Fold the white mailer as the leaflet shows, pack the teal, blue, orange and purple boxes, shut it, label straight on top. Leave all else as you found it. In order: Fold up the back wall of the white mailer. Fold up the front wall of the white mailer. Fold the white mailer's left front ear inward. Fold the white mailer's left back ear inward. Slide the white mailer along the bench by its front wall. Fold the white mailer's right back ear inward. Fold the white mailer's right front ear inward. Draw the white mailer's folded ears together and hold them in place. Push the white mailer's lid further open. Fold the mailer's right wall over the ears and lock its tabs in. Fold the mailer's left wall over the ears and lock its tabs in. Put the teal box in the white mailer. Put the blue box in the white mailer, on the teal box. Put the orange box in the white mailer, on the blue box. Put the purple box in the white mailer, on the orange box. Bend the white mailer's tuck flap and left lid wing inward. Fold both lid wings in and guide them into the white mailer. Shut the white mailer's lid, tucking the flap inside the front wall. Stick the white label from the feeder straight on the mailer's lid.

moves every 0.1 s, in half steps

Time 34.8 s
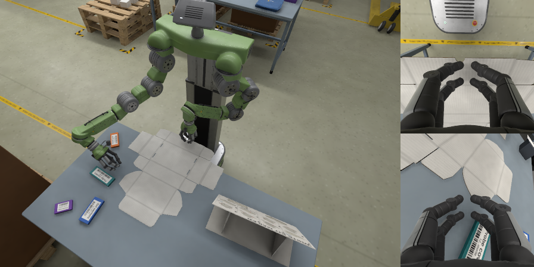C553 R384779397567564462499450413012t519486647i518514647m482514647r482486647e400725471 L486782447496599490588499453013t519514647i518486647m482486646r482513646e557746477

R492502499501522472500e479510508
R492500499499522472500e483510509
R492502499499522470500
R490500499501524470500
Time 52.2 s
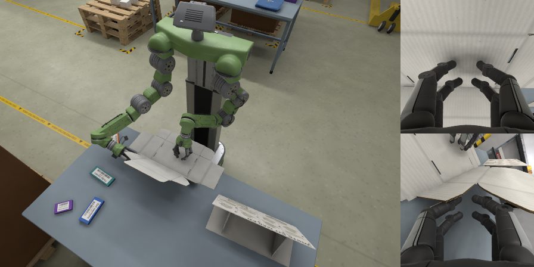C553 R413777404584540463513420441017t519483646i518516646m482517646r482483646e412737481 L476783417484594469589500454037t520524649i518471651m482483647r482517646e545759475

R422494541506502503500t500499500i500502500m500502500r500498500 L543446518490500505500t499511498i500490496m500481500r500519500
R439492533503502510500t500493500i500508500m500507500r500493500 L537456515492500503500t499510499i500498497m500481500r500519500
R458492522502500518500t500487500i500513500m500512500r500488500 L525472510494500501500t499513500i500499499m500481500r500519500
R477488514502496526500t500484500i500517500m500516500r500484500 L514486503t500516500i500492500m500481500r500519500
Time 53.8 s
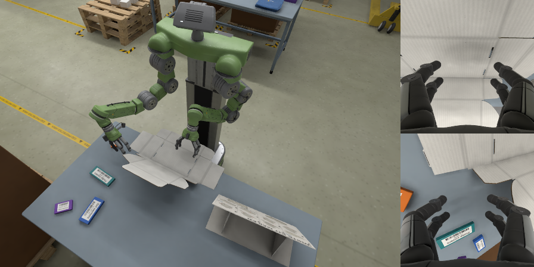C553 R391769418528591470574459446075t519454646i518545646m482545646r482455646e423739489 L485772420481591463589500453099t518558647i518443647m482442647r482557647e552756480

R499486508499494536500
R499486508499494536500
R501488508499494534500
R503490508501494532500
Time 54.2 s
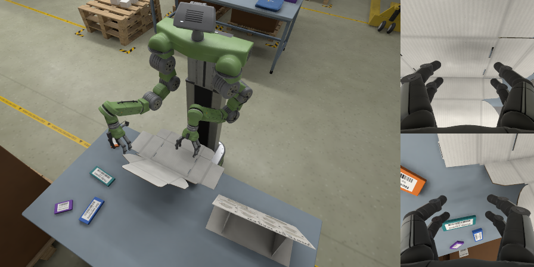C553 R390766420505595470584480450075t519454646i518545646m482545646r482455646e430743492 L485772420481591463589500453099t518558647i518443647m482442647r482557647e552756480

R507490509501494532500
R523488508500494526500
R544488506500496520500
R566490504503498512500
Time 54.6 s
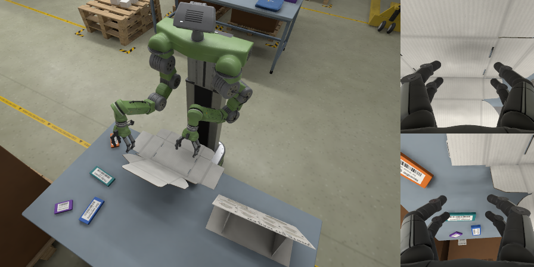C553 R394764421486594470588498453075t519454646i518545646m482545646r482455646e436747495 L485772420481591463589500454099t518558647i518443647m482442647r482557647e552756480

R586492502
R598490503502500498500
R602492503504500496500
R574494501
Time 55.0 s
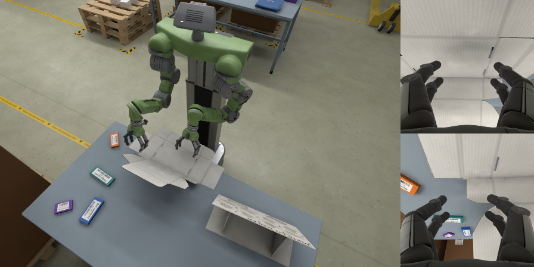C553 R415762421485595472588500453075t519454646i518545646m482545646r482455646e444746499 L485772420481591463589500453099t518558647i518443647m482442647r482557647e552756480

R534498501
hold
R500500500
Re502492504 Le500504500
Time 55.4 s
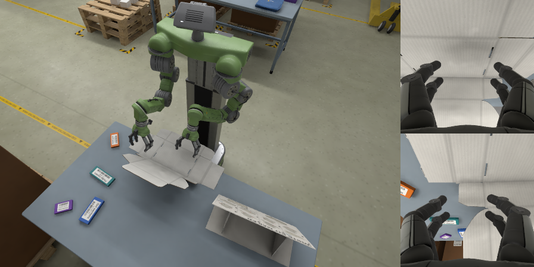C553 R419762421485595472588500453075t519454646i518545646m482545646r482455646e445745500 L485772420481591463589500453099t518558647i518443647m482442647r482557647e552756480

R500494502e502488504 L500494502e500500500
R502484502e502482502 L502482502e500486500
R502468502e500472498 L502468502e498474500
R500458502e498464498 L500458500e496468498
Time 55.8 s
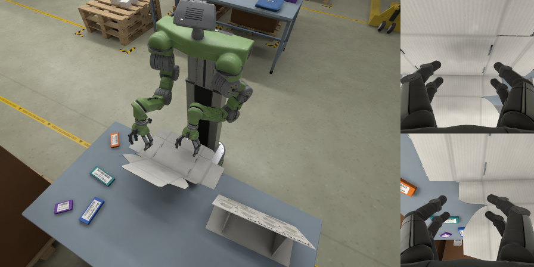C553 R419758421486595473588500453075t519454646i518545646m482545646r482455646e445741500 L485768420480591463589500453099t518558647i518443647m482442647r482557647e551753480

R500456500e500460498 L500456500e496464498
R500460500e500460500 L500460502e500462500
R500462502e500462500 L500464502e502462502
R502462502e500464500 L502462502e502462500
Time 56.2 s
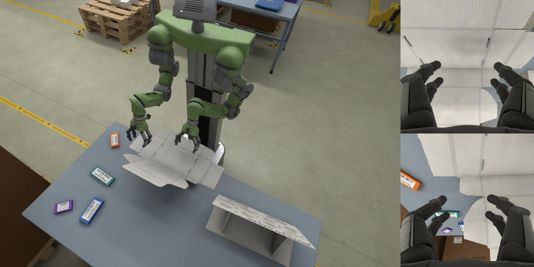C553 R419749421486595472588500453075t519454646i518545646m482545646r482455646e445732500 L485760420480591463589500453099t518558647i518443647m482442647r482557647e551745479

R502462502e500464500 L502462502e500464500
R500462502e500464500 L500462502e500464500
R500464502e500464500 L500464500e502464500
R500462500e500464500 L500464500e502464502
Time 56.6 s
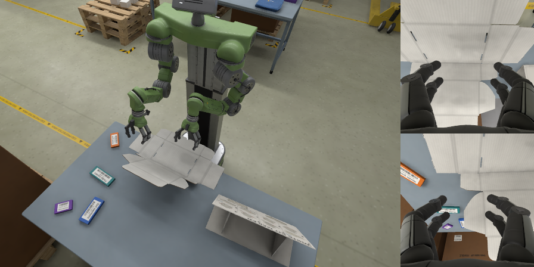C553 R419741421486595472588500453075t519454646i518545646m482545646r482455646e445724500 L485751420480591463589500453099t518558647i518442647m482442647r482557647e551737479

R500464502e500464500 L502464502e502464502
R502468502e500468502 L502468502e504466502
R502480502e502476504 L500480502e506474505
L500494502e504490502
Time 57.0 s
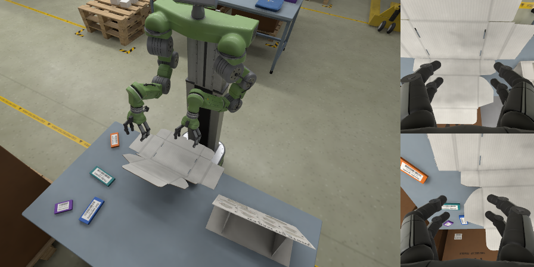C553 R419735421486595472588500453075t519454646i518545646m482545646r482455646e445717500 L485745420480591463589500454099t518558647i518442647m482442647r482557647e551730480

Re502498502 Le502500502
hold
hold
hold
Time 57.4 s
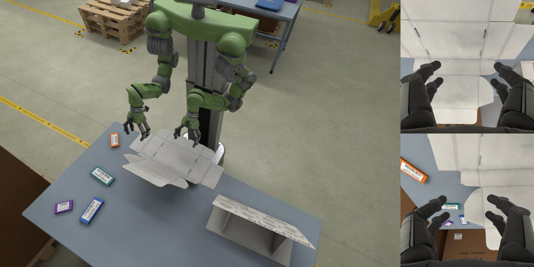C553 R419734421486595472588500453075t519454646i518545646m482545646r482455646e445717501 L485745420480591463589500453099t518558647i518442647m482442647r482557647e551730480

B496501500
B486504500
B472509501
B459512501
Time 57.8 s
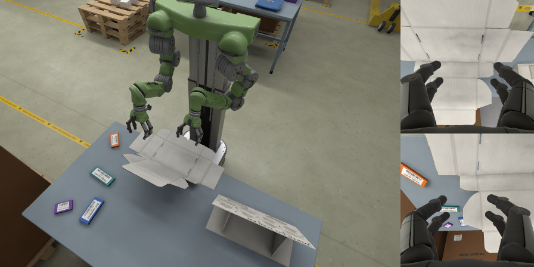C553 R424735426486595473589499453075t519454646i518545646m482545646r482455646e449717505 L490746425481591463589500454099t518558647i518442647m482442647r482557647e556729484

B450515501
B446516501
B447515501
B454513501
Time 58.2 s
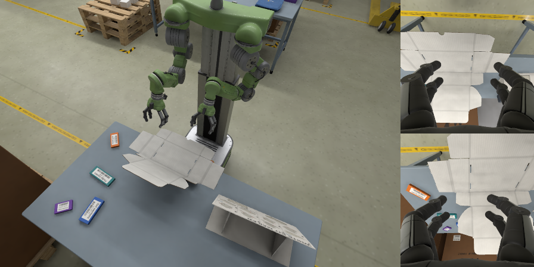C553 R441734443485595472589500454075t519454646i518545646m482545646r482455646e465717522 L507745443480590462589500454099t518558647i518442647m482442647r482557647e572729501

B466510500
B480506500
R491506491
hold
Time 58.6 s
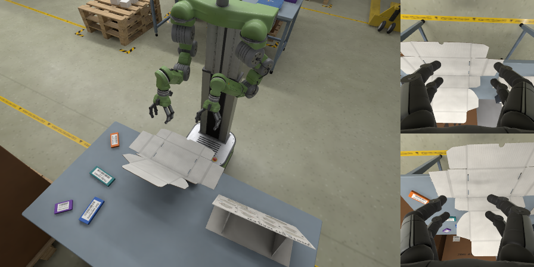C553 R448734450486595472589500454075t519454646i518545646m482545646r482455646e472717529 L514745450480591462589500454099t518558647i518442647m482442647r482557647e579730509

hold
hold
hold
hold
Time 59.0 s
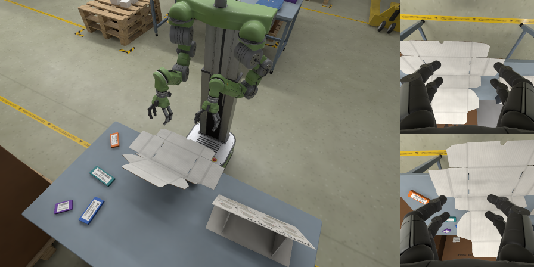C553 R447734449486595472589500454075t519454646i518545646m482545646r482455646e472717529 L513745449481591463589500454099t518558647i518442647m482442647r482557647e579729509

hold
hold
hold
hold
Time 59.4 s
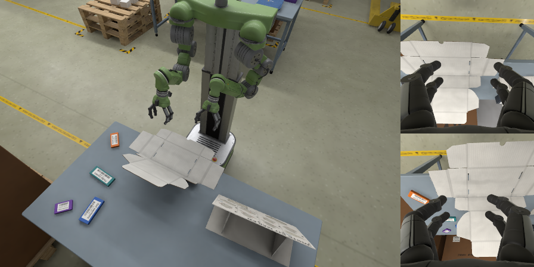C553 R447734450486595472589500454075t519454646i518545646m482545646r482455646e472717529 L513745449481591463589500454099t518558647i518442647m482442647r482557647e579730509

R504530472502500498500 L497542508
R513560445504500498500 L495584516
R514572431504500498500 L493600515
R514572429504500498500 L493600513
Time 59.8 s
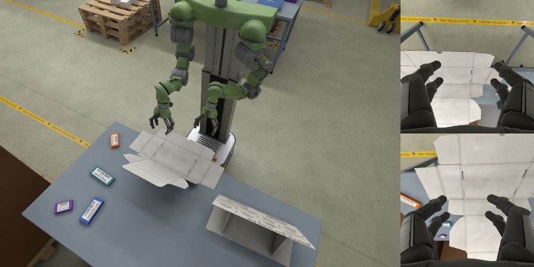C553 R449747438487596476589500454075t519454646i518545646m482545646r482455646e471720522 L512763452481591463589499454099t518558647i518442647m482442647r482557647e585733511

R514572431504500498500 L493600515
R514572431502498498500 L492598517
R512572433502498496500 L495598516
R512572435502500496500 L497596512
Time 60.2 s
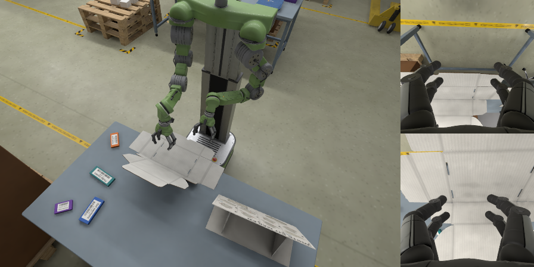C553 R452763423490598481589500454075t519454646i518545646m482545646r482455646e470722510 L510784454481591462589499454099t518558647i518442647m482442647r482557647e590735512

R511568441 L499582508
R510564451500500500500 L499564506
R507560466 L499542506
R504556482 L500522504
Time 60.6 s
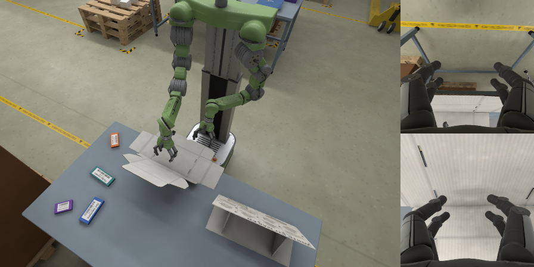C553 R453777413490598482589501454075t519454646i518545646m482545646r482455646e470722501 L510797455481591463589500454099t518558647i518442647m482442647r482557647e591736512

R501554494498500500500 L500508502
R500548498 L500502502
R500528500
hold
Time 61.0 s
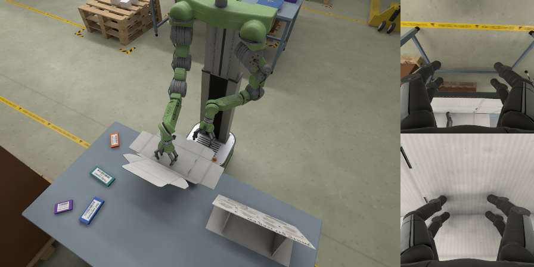C553 R453785412490598482589500454075t519454646i518545646m482545646r482455646e470724500 L510797455481591462589500454099t518558647i518442647m482442647r482557647e591736512

R500502502
hold
R500502502500500500500
R500508502
R500512502i500501501
R500518504
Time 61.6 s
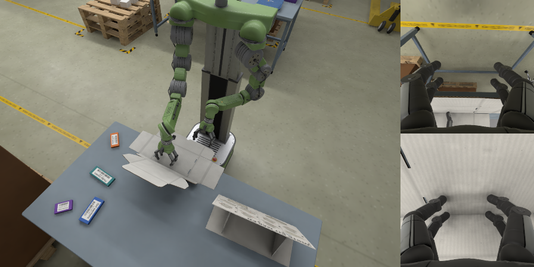C553 R454786412491598481589499454075t519454646i518545646m482545646r482455646e470724500 L510797455481591462589500454099t518558647i518442647m482442647r482557647e591736512

R500522504
R498526504
R498528504t499501501i500502502
hold
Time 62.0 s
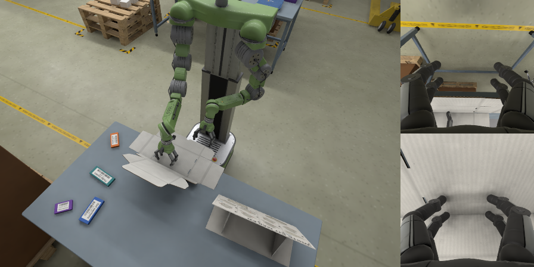C553 R454786412491598481589499454075t519454646i518545646m482545646r482455646e470724499 L510797455481591462589500454099t518558647i518442647m482442647r482557647e591736512

hold
L483504486
R498530504t499501501i500503502 L468506477
L468494473
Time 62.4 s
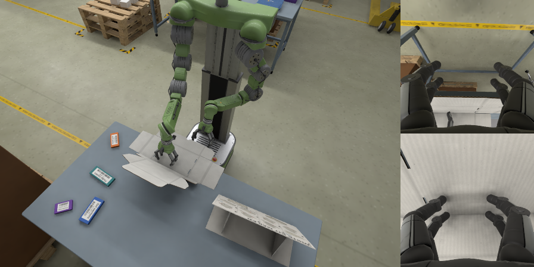C553 R454786412491598481589499454075t518454647i518544646m482545646r482455646e470724499 L507798453480591462589500454099t518558647i518442647m482442647r482557647e588737510

Rt499502501 L478478472
L484460474
Ri500503502 L486450477
R500532504 L483444470
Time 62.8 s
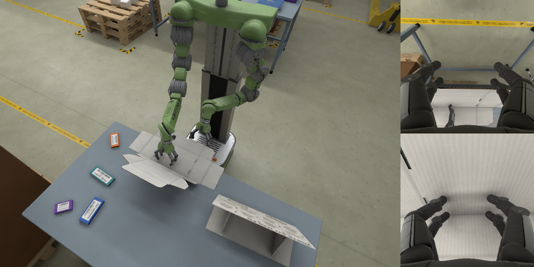C553 R453785412491598481589499454075t518455647i518545647m482545646r482455646e470724499 L504791449481591463588500453099t518558647i518442647m482442647r482558647e583738509

Rt500501500i500503502 L479446464
L474450455
L470458449
R499534508 L471466445
